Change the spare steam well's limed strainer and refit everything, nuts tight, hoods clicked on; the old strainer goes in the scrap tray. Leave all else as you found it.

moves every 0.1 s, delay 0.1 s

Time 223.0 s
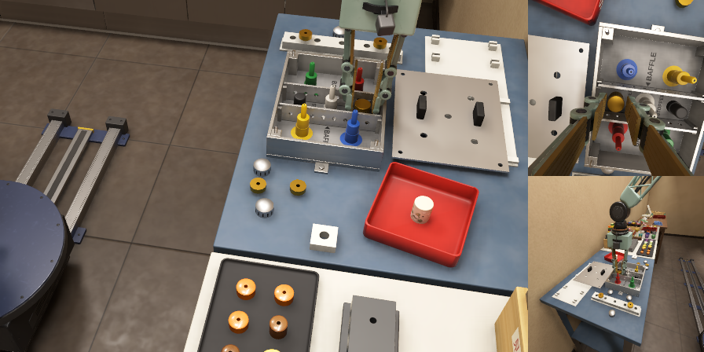C548 R543685461500600500402500518036e457520470

R500485500500500500540
R502476500500500500540
R505468500500500500540
R515470500500500501540
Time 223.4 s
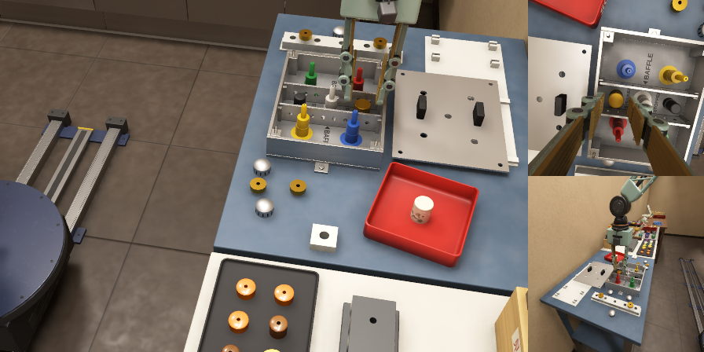C548 R543678461501600500402501518050e454516470

R527478500500500501540
R536490500500500501540
R541497500500500500540
R544503500500500500528
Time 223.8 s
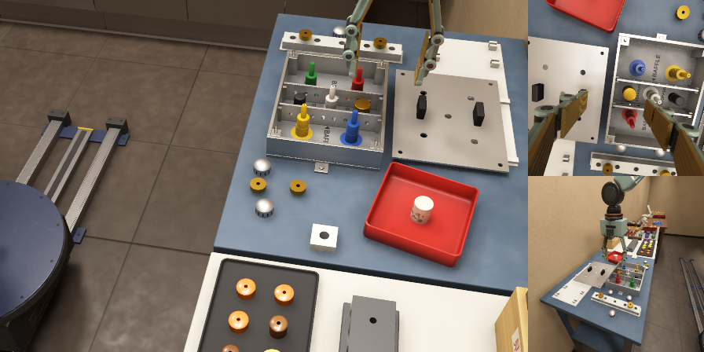C548 R553668461500600500402500518108e455518471

R545507500
R544511500
R542515500
R538522500
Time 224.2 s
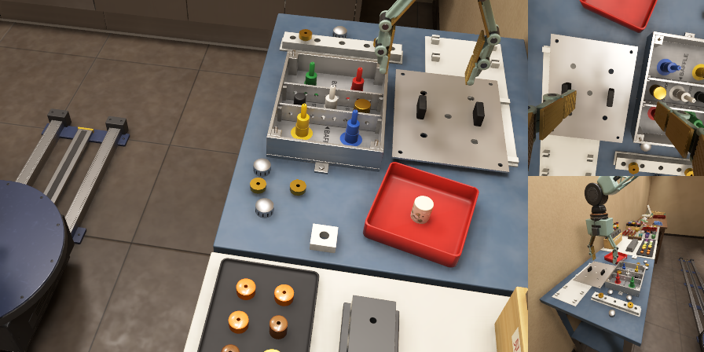C548 R573670461498600500402498518135e466545471

R531528500
R520528500
R510523500
R504511501
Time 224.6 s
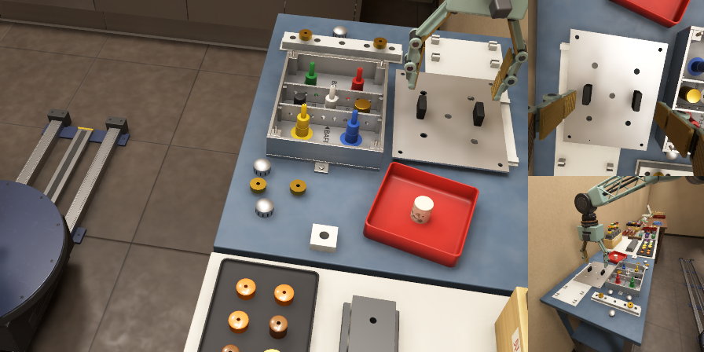C548 R583679461498600500402498518135e471564471

R502505501
hold
hold
R500508499
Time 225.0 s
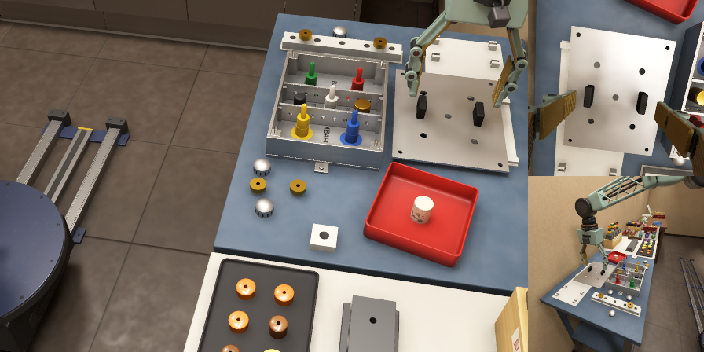C548 R584682461499600500402499518135e471565471

R500515499
R500521500
R500520500
R500516500500500499500
